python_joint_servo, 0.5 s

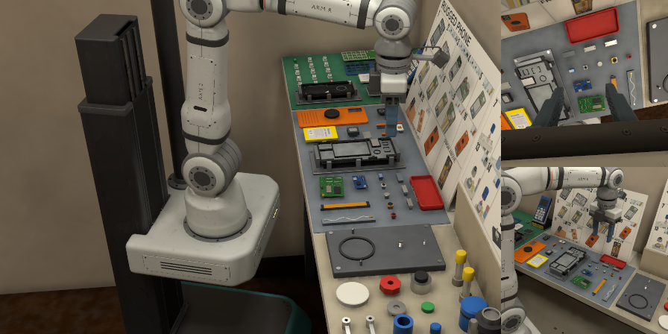R joints 4 -1 99 0 83 -13, 460 -29 160, 0 0 -100, 15 -99 0, 55. Torso joints 246. Camera 584 -1363 930, -25 80 -55, 96 26 -6
arm.servo_j([0.072, -0.018, 1.723, 0.000, 1.440, -0.218])
arm.gripper.move(0.055)
torso.move(0.246)

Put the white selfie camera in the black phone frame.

arm.servo_j([0.081, 0.009, 1.995, -0.001, 1.139, -0.381])
arm.gripper.move(0.017)
